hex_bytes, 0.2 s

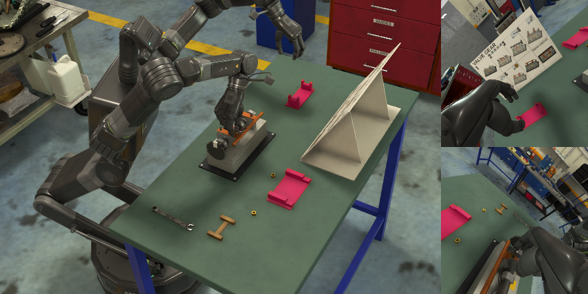R -37 1128 1335, 0 100 0, -51 0 -86, 3, tips 15 34 124, 16 59 125, 7 45 63, -10 42 56, -22 42 51. L 165 1057 1664, 0 100 0, -82 0 58, 46, tips 14 -16 125, 24 -76 125, 6 -77 125, -10 -40 66, -21 -39 59. Camera 2119, -5 67 74, 100 7 0

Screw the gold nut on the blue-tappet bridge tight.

7FD8008068048022C2F3A7FF7E28047FC8178048008008008008008008008008007FE80180080080080084F800800800800800800800800800800800800800800800
